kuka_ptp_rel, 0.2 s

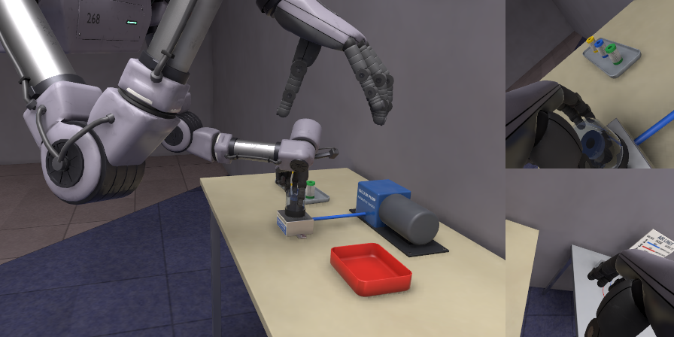R joints 31 14 122 -164 115 -172, 505 -196 1280, 0 0 -100, 100 0 0, 96, tips 15 -12 123, 26 105 124, 5 106 125, -16 106 122, -40 102 103. L joints 5 0 83 -34 -104 113, 377 375 949, 0 0 -100, 46 -89 0, 61, tips 15 -9 124, 24 -84 125, 5 -85 125, -11 -40 64, -27 -38 58. Torso joints 667. Base. Camera 548 -719 1354, -25 93 -28, 96 27 1

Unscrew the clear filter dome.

R: PTP_REL {A1 0.04, A2 -0.09, A3 -0.05, A4 -0.08, A5 -0.03, A6 -0.05}
L: PTP_REL {A1 -6.42, A2 -0.12, A3 6.77, A4 -2.58, A5 12.41, A6 -17.87}
L: SET_ring({ring_x 0.2, ring_y 0.0, ring_z 1.2})
L: SET_little({little_x -0.1, little_y -0.1, little_z 1.1})
